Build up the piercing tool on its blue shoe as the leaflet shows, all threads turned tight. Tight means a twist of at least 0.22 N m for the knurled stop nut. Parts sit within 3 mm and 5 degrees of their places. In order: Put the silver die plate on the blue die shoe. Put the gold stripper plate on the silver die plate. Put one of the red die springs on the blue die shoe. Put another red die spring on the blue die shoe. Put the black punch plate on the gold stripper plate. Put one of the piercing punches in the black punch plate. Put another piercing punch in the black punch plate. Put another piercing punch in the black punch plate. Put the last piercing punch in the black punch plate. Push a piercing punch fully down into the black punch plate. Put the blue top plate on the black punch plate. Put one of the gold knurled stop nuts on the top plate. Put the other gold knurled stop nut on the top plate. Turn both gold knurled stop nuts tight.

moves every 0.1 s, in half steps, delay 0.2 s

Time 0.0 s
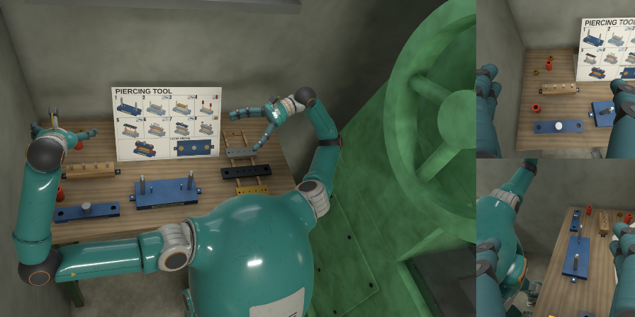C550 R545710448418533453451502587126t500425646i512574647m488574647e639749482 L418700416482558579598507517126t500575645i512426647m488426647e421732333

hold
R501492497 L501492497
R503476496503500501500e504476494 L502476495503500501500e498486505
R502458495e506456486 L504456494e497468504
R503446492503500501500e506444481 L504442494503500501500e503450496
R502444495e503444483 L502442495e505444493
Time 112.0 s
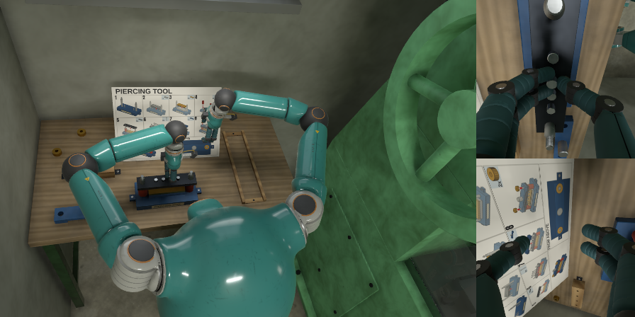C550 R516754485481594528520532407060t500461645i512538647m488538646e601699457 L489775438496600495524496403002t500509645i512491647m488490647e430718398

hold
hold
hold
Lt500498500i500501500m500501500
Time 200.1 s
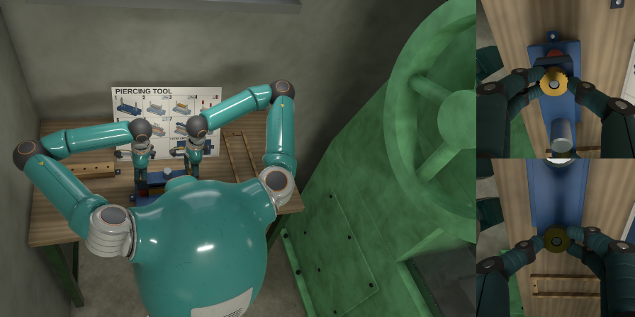C550 R506768444500600500474500597024t500479645i512520646m488520646e572692476 L464770434499600500496500600024t500521645i512480646m488480646e396718404

R498500501500546500500 L504500500500548500500
R501500502500542500500t500521491i500489496m500482493 L504498498500546500500
R503500501500528500500 L504498498500546500500
L504500498500544500500
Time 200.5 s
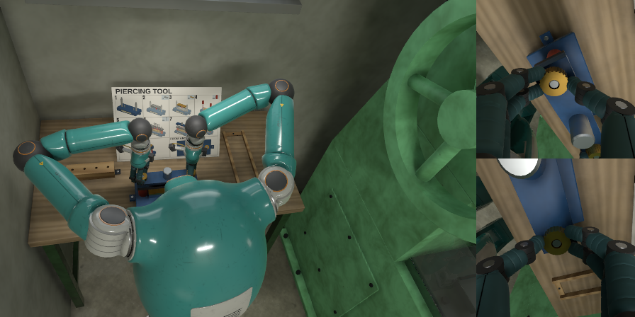C550 R505768444499600500506500600024t500479645i512518646m488522646e571691476 L464770434499600500531500595024t500521645i512480646m488480646e397719405

L504500498500528500500
hold
hold
L502498499500494500500t500483493i500512496m500512496
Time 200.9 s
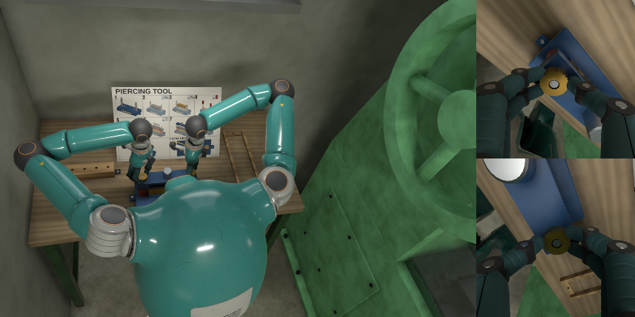C550 R506768444499600500514501599024t500479645i512518646m488521646e571691476 L464770434499600500554501584024t500521645i512480646m488480646e397719405

L502498499500486500500t500494498i500504499m500504499
L502500499500470500500t500501500i500499500m500499500
L502500499499452498500t500502500i500498500m500498500
L502500499499430498500t500503500i500497500m500497500
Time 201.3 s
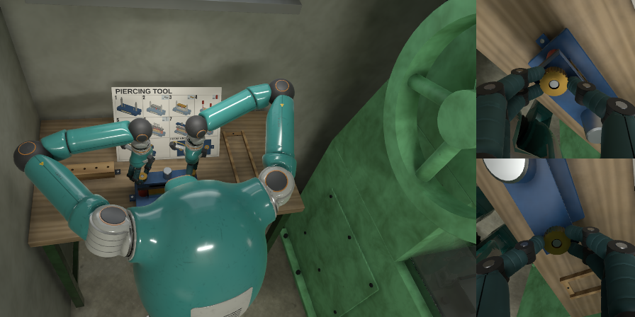C550 R506768444499600500514501599024t500479645i512518646m488521646e571691476 L464770434499600500547500588025t500521645i512480647m488479646e397719405

L500500500500410500500t500503500i500497500m500497500
L500500500498400501500t500503500
L500500500498400501500i500498500m500499500
L500500500500400500500
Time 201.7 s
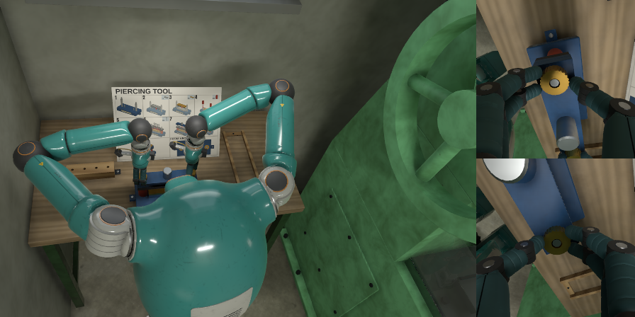C550 R506768444499600500514501599024t500479645i512518646m488521646e571691476 L464770434500600500493500600032t500525646i512476647m488475647e396719404

L500500500500404500500
L500500500500416500500
L500500500500434500500
L500500500500464500500
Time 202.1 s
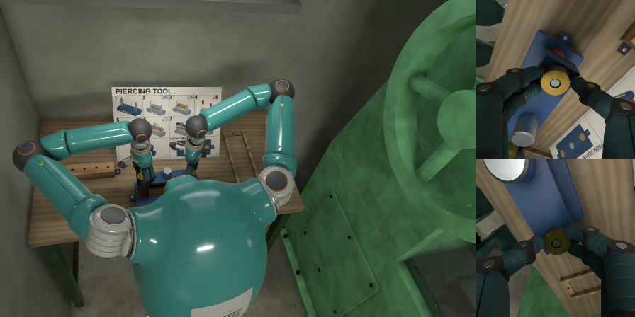C550 R506768444499600500514501599024t500479645i512519646m488521646e571691476 L464770434500600500428500570035t500527646i512475647m488475647e396719404

hold
hold
L500498500500520500500t500495500i500505500m500504500
L500498500500540500500t500494500i500506500m500505500e502494499
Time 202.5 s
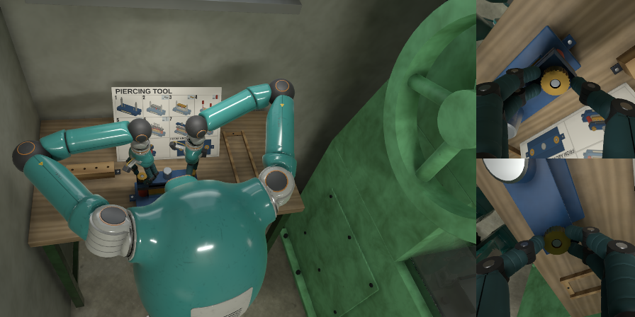C550 R506768444499600500514501599024t500479645i512519646m488521646e571691476 L464770434500600500414500552035t500527646i512475647m488475647e396718404

L501500502500548500500i500506500m500505500
L501500502500548500500t500500499i500506500m500505500
L502502499500548500500t500495498i500505498m500503499
L500500500500548500500t500486495i500511496m500508497
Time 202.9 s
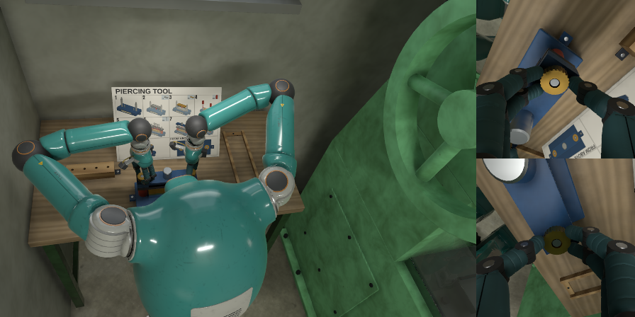C550 R506768444499600500514500599024t500479645i512519646m488521646e572691476 L464770434500600500432500573028t500523646i512478647m488479647e396718404

L501500502500548500500t500478492i500515494m500513495
L501500502500548500500t500477491i500517494m500514495
L502498499500548500500m500515495
L502498499500544500500i500518493
